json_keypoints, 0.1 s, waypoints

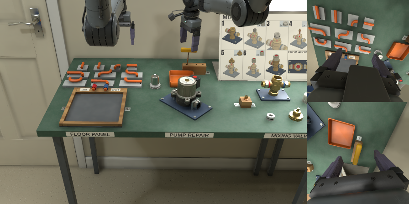R 508 -61 149, 1 1 -100, 92 40 1, 94. L 450 240 186, 0 0 -100, 0 -100 0, 94. Base. Camera -767 89 701, 83 1 -56, 1 -100 0
{"right": {"points": [506.4, -62.4, 268.6, 455.3, -83.7, 147.9, 559.7, -38.0, 149.4]}, "left": {"points": [449.5, 240.4, 305.9, 449.5, 183.5, 185.9, 449.5, 297.5, 185.9]}, "base": [0.0, 0.0, 0.000]}

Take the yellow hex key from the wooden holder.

{"right": {"points": [502.1, -66.8, 219.1, 472.3, -62.3, 98.2, 539.1, -62.2, 100.2]}, "left": {"points": [449.2, 240.3, 306.3, 449.2, 183.3, 186.3, 449.3, 297.3, 186.3]}, "base": [-0.2, 0.3, 0.000]}
